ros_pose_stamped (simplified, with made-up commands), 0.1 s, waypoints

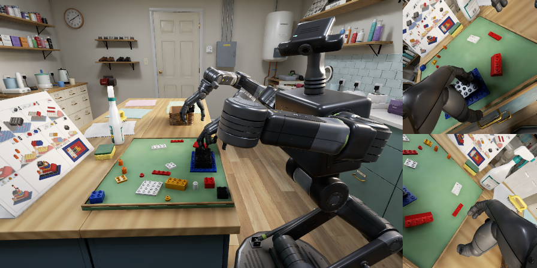R 444 -286 116, -4 -1 -100, 99 10 -4, 70, tips 15 4 124, 24 89 125, 6 90 125, -10 40 66, -21 39 60. L 380 -85 56, -2 -2 -100, -99 12 2, 69, tips 15 -4 124, 24 -88 125, 6 -88 125, -10 -40 65, -21 -39 59. Base. Camera 513 646 392, -11 -93 -35, -99 11 1
right_pose: {position: {x: 0.4442, y: -0.2858, z: 0.1161}, orientation: {x: -0.671, y: -0.742, z: 0.016, w: 0.013}}
right_gripper: {position: 0.0703}
right_thumb: {thumb_x: 0.0153, thumb_y: 0.0042, thumb_z: 0.1244}
right_index: {index_x: 0.0240, index_y: 0.0893, index_z: 0.1251}
right_middle: {middle_x: 0.0064, middle_y: 0.0896, middle_z: 0.1252}
right_ring: {ring_x: -0.0100, ring_y: 0.0403, ring_z: 0.0660}
right_little: {little_x: -0.0212, little_y: 0.0389, little_z: 0.0597}
left_pose: {position: {x: 0.3796, y: -0.0851, z: 0.0559}, orientation: {x: 0.663, y: -0.748, z: 0.002, w: 0.015}}
left_gripper: {position: 0.0691}
left_thumb: {thumb_x: 0.0154, thumb_y: -0.0039, thumb_z: 0.1245}
left_index: {index_x: 0.0237, index_y: -0.0880, index_z: 0.1252}
left_middle: {middle_x: 0.0060, middle_y: -0.0880, middle_z: 0.1246}
left_ring: {ring_x: -0.0098, ring_y: -0.0402, ring_z: 0.0654}
left_little: {little_x: -0.0211, little_y: -0.0392, little_z: 0.0593}
base: {forward: 0.0000, left: 0.0000, turn_left: 0.000}

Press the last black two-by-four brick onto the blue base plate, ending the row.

right_pose: {position: {x: 0.4448, y: -0.2859, z: 0.1157}, orientation: {x: -0.671, y: -0.741, z: 0.017, w: 0.013}}
right_gripper: {position: 0.0700}
right_thumb: {thumb_x: 0.0154, thumb_y: 0.0033, thumb_z: 0.1243}
right_index: {index_x: 0.0240, index_y: 0.0891, index_z: 0.1251}
right_middle: {middle_x: 0.0062, middle_y: 0.0898, middle_z: 0.1250}
right_ring: {ring_x: -0.0100, ring_y: 0.0403, ring_z: 0.0650}
right_little: {little_x: -0.0219, little_y: 0.0399, little_z: 0.0588}
left_pose: {position: {x: 0.3791, y: -0.0819, z: 0.0404}, orientation: {x: 0.662, y: -0.748, z: 0.017, w: 0.045}}
left_gripper: {position: 0.0706}
left_thumb: {thumb_x: 0.0154, thumb_y: -0.0038, thumb_z: 0.1245}
left_index: {index_x: 0.0239, index_y: -0.0891, index_z: 0.1253}
left_middle: {middle_x: 0.0062, middle_y: -0.0890, middle_z: 0.1253}
left_ring: {ring_x: -0.0099, ring_y: -0.0405, ring_z: 0.0656}
left_little: {little_x: -0.0208, little_y: -0.0393, little_z: 0.0596}
base: {forward: 0.0002, left: -0.0004, turn_left: 0.001}
